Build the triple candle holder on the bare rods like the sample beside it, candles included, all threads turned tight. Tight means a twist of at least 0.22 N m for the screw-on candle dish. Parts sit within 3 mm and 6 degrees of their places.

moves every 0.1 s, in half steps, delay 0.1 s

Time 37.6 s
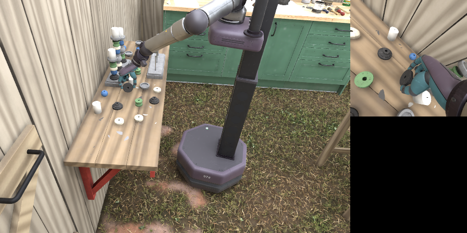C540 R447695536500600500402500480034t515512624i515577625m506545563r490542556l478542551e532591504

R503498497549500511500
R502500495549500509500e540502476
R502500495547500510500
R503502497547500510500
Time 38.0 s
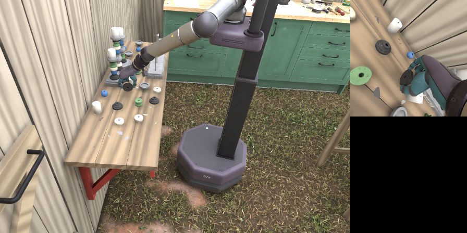C540 R447695536494596529402500480034t515512624i515577625m506545563r490542556l478542551e540591499

R503502497547500512500
R502502495549498511500
R502506495549498511500
R502512495547500510500
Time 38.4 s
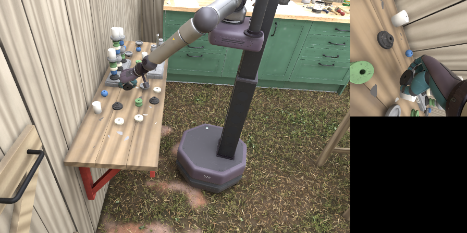C540 R447695536489585552402500479034t515512624i515577625m506545563r490542556l478542551e538586500

R503524497542502510500
R504532499534502506500
R504534500523500504500
R504528500512500504500
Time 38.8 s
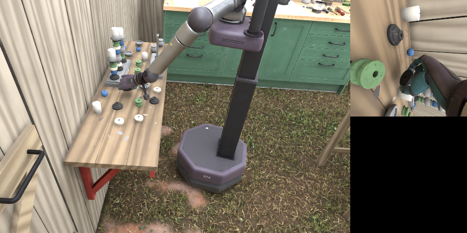C540 R447699536485570570402500479034t515512624i515577625m506545563r490542556l478542551e533588503

R504522499505500502500
R505518492
R505516490
R505516490
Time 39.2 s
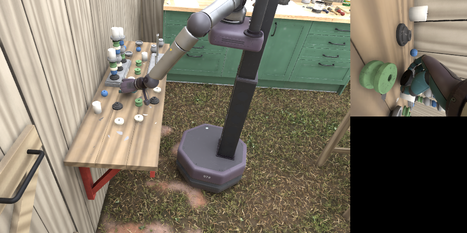C540 R447703535484567573402500479034t515512624i515577625m506545563r490542556l478542551e532593504

R504510494
Rt501510499i501491499r500501500
Rt500503500i500497500r500501500
Rt500499500i500501500r500499500
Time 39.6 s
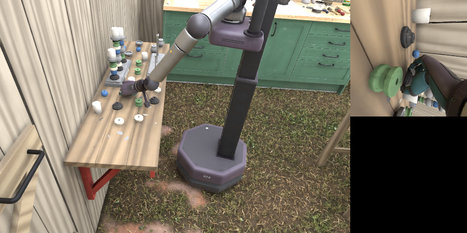C540 R448705533485567573402500479034t515512624i515577625m506545563r490543556l478542551e532595504

Rt500497500i500503500r500499500
Rt500495500i500505500
Rt500489500i500513500m500499505r500499504l500498504
Rt500493500i500511500m500498507l500499503
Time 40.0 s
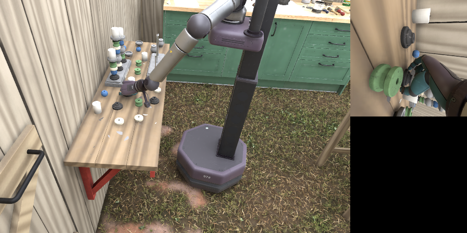C540 R448705533485567573402500479040t515508624i515582625m506545563r490542556l478542551e532595504

Ri500507500m500498508r500499507l501498506
Rm500500506r500499505l501500503
Rt500501500m500501504r500499504l500500503
Rr500500502l500500502
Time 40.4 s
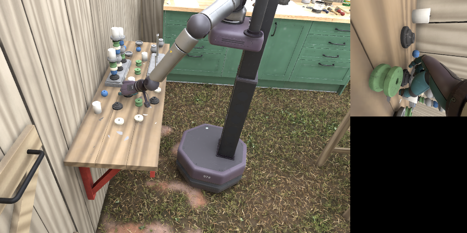C540 R448705533485567573402500479050t515502624i515591625m506543573r490540564l478540557e532595504

Rr500500502
Rm500500501
Rl500500501
R501496502
R500480500498502501500
R499460498496506500500l501499501
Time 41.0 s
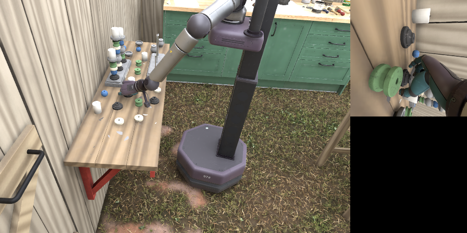C540 R448705533485567573402500479050t515503624i515591625m506543574r490540566l478540559e532595504

R499438496489514498500t500505500i500495500m500500499l501499500
R496430495481524496500t500502500i500498500m499500500l501499500
R495434498473530497500t500504500i500496500m500500499
R496446500470534499500t500499500i500501500m500500501
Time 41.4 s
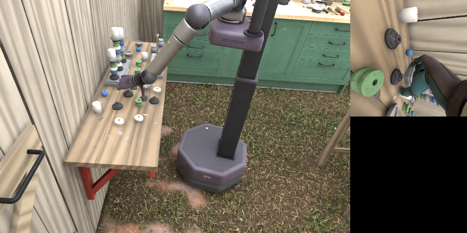C540 R447694532494574567400500491045t515506624i515588625m506543574r490540566l479539559e529581506

R497462503468534499500
R501476508466534500500t500499500
R502488512465534503500
R503494514464534505500
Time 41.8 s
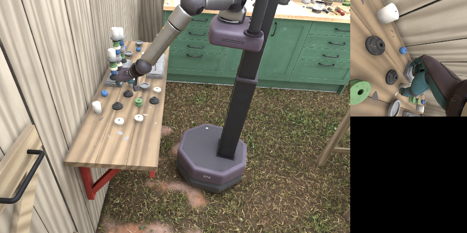C540 R447690533506586551401500511046t515505624i515589625m506543575r490540566l479539559e523572511

R503496514464534507500
R505498513467534508500
R504498511468534510500
R505498513468534512500
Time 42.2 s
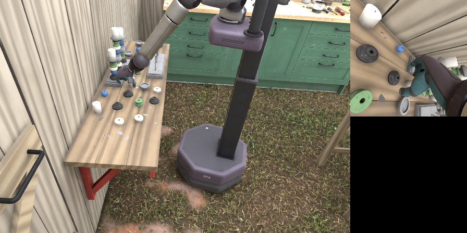C540 R448690534510595531405499531046t515505624i515589625m506543575r490540566l479539559e521567515

R505498513467534515500
R504498511467534515500
R505498509470536516500
R505500509470536518500
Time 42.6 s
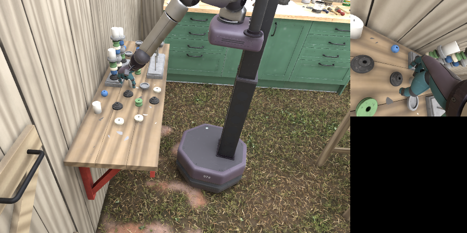C540 R448690535506599510414500551046t515505624i515589625m506543575r490540566l479539559e521566515

R507500508471534520500
R507502508472534521500
R507502508474534523500
R507504508475534524500
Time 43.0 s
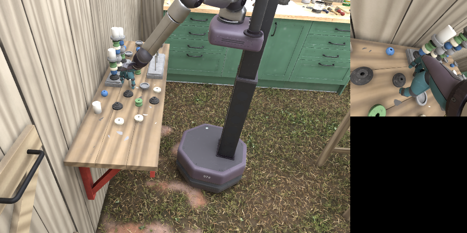C540 R448691535494600493426500568046t515505624i515589625m506543575r490540566l479539559e524568511

R508506505478534526500
R508506505478534528500
R508508505480534527500
R508512505482532526500
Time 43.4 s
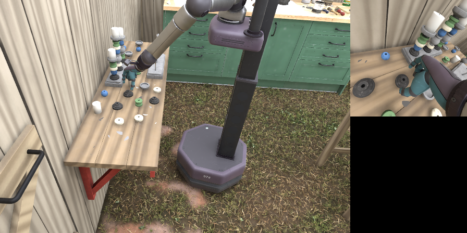C540 R448692536476596483442499581046t515505624i515589625m506543575r490540566l479539559e532575504

R505520502486526520500
R505526502490518514500
R503520501
hold
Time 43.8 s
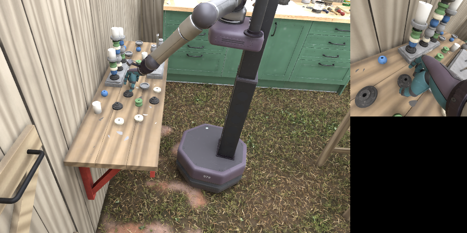C540 R448695536465592481452500588046t515505624i515589625m506543575r490540566l479539559e537583500

hold
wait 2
R503510503
R501522504
R502538506t500505500i500495500m500500499r500500499
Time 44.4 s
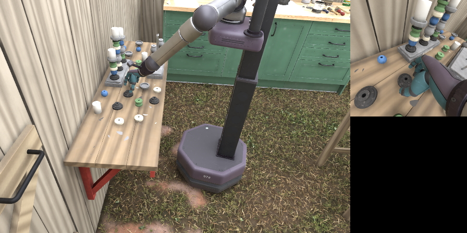C540 R449697536464591481453500588046t515505624i515589625m506543575r490540566l479539559e537586500

R501546504t500504500i500496500r500500501
R503544503t500504500i500496500
R503534501t500504500i500495500r500500501
R503520501t500504500
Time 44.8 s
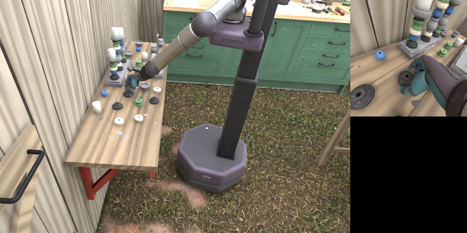C540 R448705536464591481453500588040t515509624i515584625m506544574r490540566l479539559e537594501

Rt500504500i500495500m500500501
Ri500495500
Rt499504500
hold
Rt499505500i500495500
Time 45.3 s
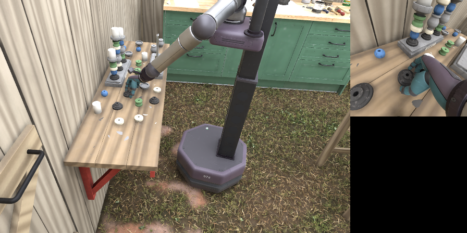C540 R448706536464591481452500588036t516511625i515580626m506543575r490540566l479539559e537594501

hold
Rt499500500i500495500
Rt499503500i500497500m500500499r500500499
Rt499507499i500493499m500500498r500501498l500501499
R504506500500500500500t500512499i501489499m500500497r500500497l500500497
Rt500513499i501488499m500500497r500500497
Rt499513499i501488498m500500497r500500497l501500497
R503504501m500500497r500500497
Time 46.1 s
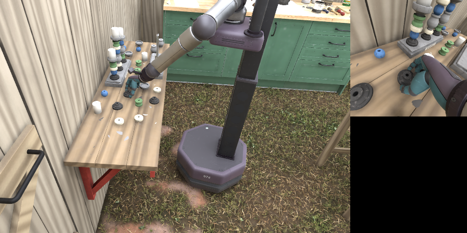C540 R449706536464591481453500588033t517513624i516578625m506544571r490540563l479539556e538595501

Ri501488498m500500497r500500497l501501498
R503502501
R504486499m500500497r500500497l500500498
R507464497500502500500
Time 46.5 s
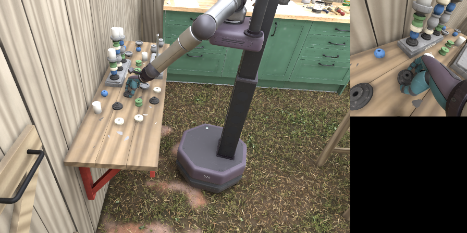C540 R449706536464591481453500588033t517513624i516578625m506544568r491540560l479540554e537594501

R513434501500506500500i500488499m500500497r499501497l500500498
R523414509500510500500
R531406531500518500500t501513499m500500497l500501499e509406495
R537408552500526500500e506408500
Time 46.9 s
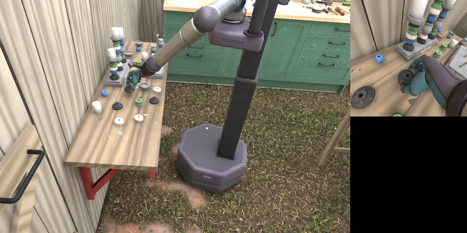C540 R451695537464591482456500590033t515513624i515578625m506544565r490541557l479540552e539586499

R540414577500536500500m500501498r500501499l500501499e495414510
R539422592500544500500e484418521
R538430601500548500500e478426528
R535434604500548500500r500502499l500501500e472430534
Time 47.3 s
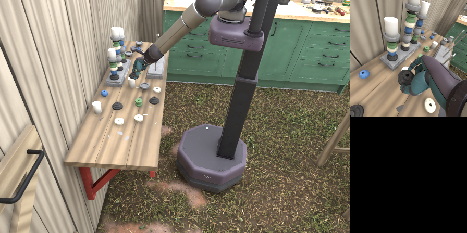C540 R457681550460591490476500597033t515513624i515578626m506545563r490541557l478541551e538570500

R536434606500546500500e473434536
R537430608500544500500e473434540
R538428610500538500500e477434541
R538426612502532499500e478434545
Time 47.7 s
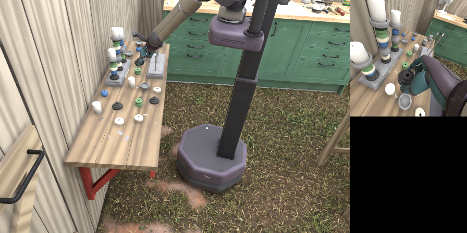C540 R464667571459591502506500600033t515513624i515578626m506545563r490543556l478542551e533555508

R539426614502520499500e483434545
R541424613e488436547
R541424613501496502500e493436548
R543426614500484500500e491440550
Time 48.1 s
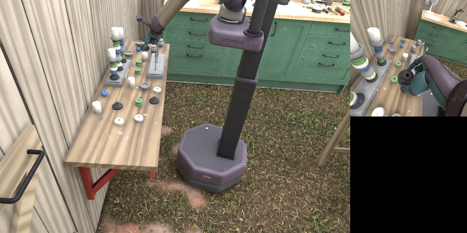C540 R470655591460591506514500599033t515513624i515578626m506545563r490543556l478542551e530543517

R545430618500472500500
R546438620500464500500
R546452621501456502500e460474569
R548466621501454502500e441496580
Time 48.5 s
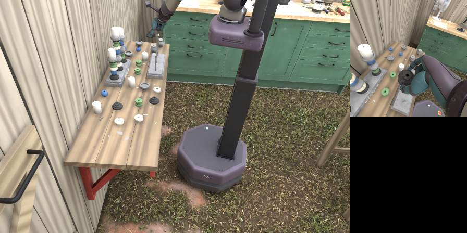C540 R476645608460591499498500600033t515513624i515578626m506545563r490543556l478542551e528536525

R551486622500452500500e420524593
R551504622500454500500e402546612
R553524621500456500500e394572632
R554538619501460502500e399586652
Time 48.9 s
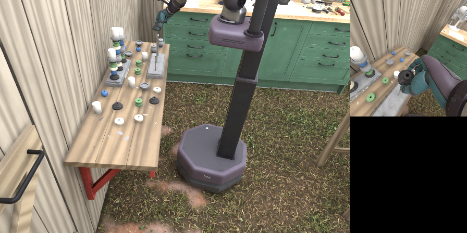C540 R484643629462592488470500596033t515513624i515578626m506545563r490543556l478542551e515538541

R551546607499470503500e418590645
R545548590499480503500
R531540563498488501500
R518530540
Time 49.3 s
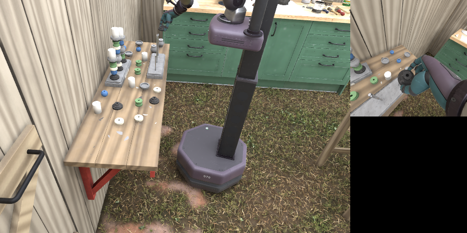C540 R493652648464591481454500589033t515513624i515578626m506545563r490543556l478542551e499555569

R507516519
hold
hold
hold
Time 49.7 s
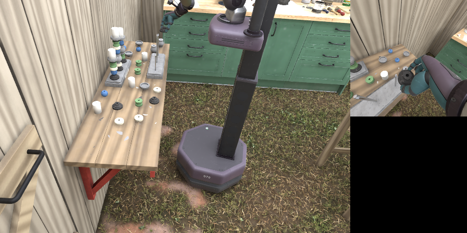C540 R494654650464591480453500588033t515513624i515578626m506545563r490543556l478542551e498557573

hold
R486500492t502512498
R469500486
R456504480
R457506482e502502467
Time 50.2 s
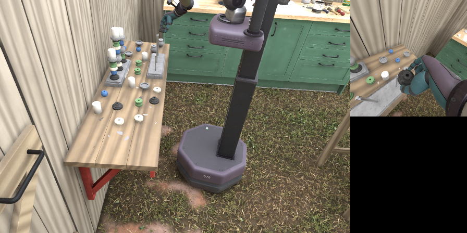C540 R492654649464591481453500588033t516513624i515578626m506545563r490543556l478542551e498556571

R472510487e499510475
R485512493e497514486
R495516498501500502500
R499522498
